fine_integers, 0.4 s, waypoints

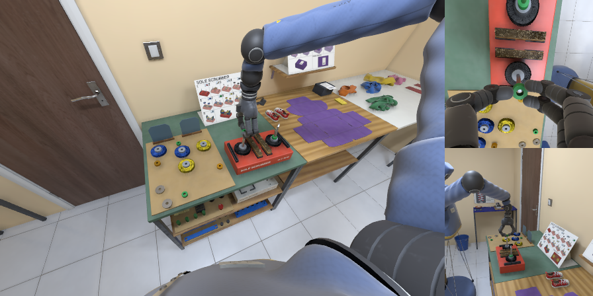R 658 -241 963, -3 0 -100, -99 -13 3, 17, tips 0 -21 158, 15 19 160, -15 18 160. Head -12 47. Camera 134 -22 1452, 67 -14 -73, -21 -98 0
65787,-24113,96287,23453,-20576,-363,1707,0,-2090,15806,1517,1893,16018,-1517,1842,16017,-2088,8188

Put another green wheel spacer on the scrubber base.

65757,-24078,95286,23464,-20585,-359,212,0,-1515,15590,1517,1202,15706,-1517,1266,15769,-2093,8188
